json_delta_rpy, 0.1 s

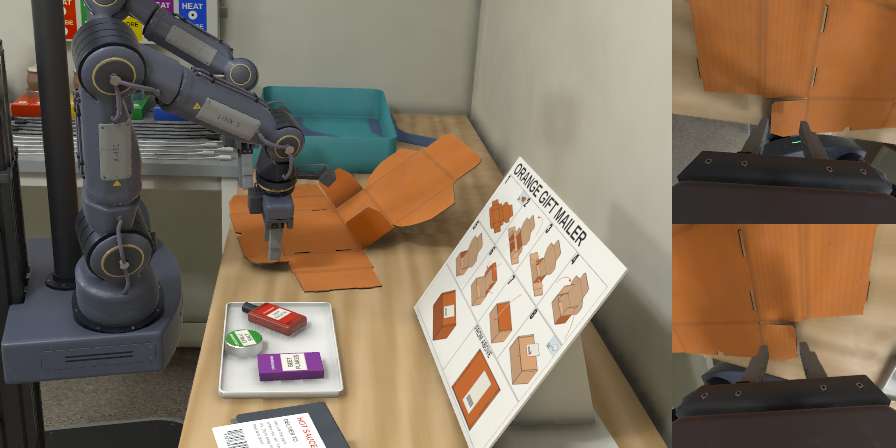R 330 -167 50, 0 26 -97, -1 -97 -26, 44. L 330 165 50, 0 -26 -97, 0 -97 26, 44. Base. Camera 84 -1623 677, 22 90 -37, 97 -23 3

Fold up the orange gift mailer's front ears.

{"right": {"position": {"x": 0.4, "y": 0.2, "z": -8.4}, "rotation": {"roll": 0.0, "pitch": 0.0, "yaw": 0.5}}, "left": {"position": {"x": 0.9, "y": -0.8, "z": -8.4}}}
